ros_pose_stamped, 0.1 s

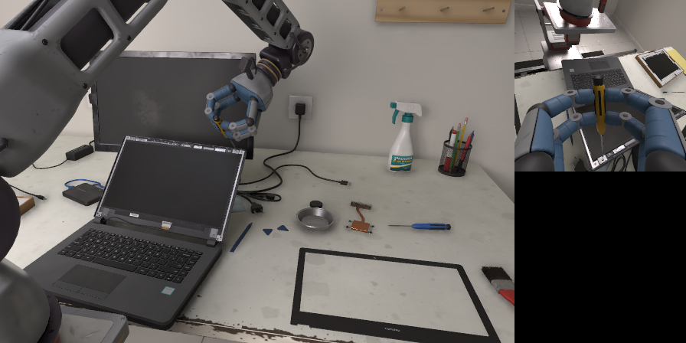R 768 -152 258, -57 52 -64, 43 85 31, 9, tips 18 -13 128, 18 12 129, -18 12 129, -18 -11 129. Base. Camera 45 -363 499, 90 16 -41, 18 -98 1
pose: {position: {x: 0.7683, y: -0.1523, z: 0.2583}, orientation: {x: -0.148, y: -0.893, z: -0.233, w: 0.356}}
gripper: {position: 0.0089}
thumb: {thumb_x: 0.0184, thumb_y: -0.0131, thumb_z: 0.1284}
index: {index_x: 0.0184, index_y: 0.0118, index_z: 0.1288}
middle: {middle_x: -0.0184, middle_y: 0.0118, middle_z: 0.1291}
ring: {ring_x: -0.0184, ring_y: -0.0115, ring_z: 0.1293}
base: {forward: 0.0000, left: 0.0000, turn_left: 0.000}

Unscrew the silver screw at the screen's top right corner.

pose: {position: {x: 0.7682, y: -0.1488, z: 0.2586}, orientation: {x: -0.221, y: -0.823, z: -0.413, w: 0.323}}
gripper: {position: 0.0000}
thumb: {thumb_x: 0.0184, thumb_y: -0.0057, thumb_z: 0.1233}
index: {index_x: 0.0184, index_y: 0.0020, index_z: 0.1234}
middle: {middle_x: -0.0184, middle_y: 0.0008, middle_z: 0.1240}
ring: {ring_x: -0.0184, ring_y: 0.0020, ring_z: 0.1208}
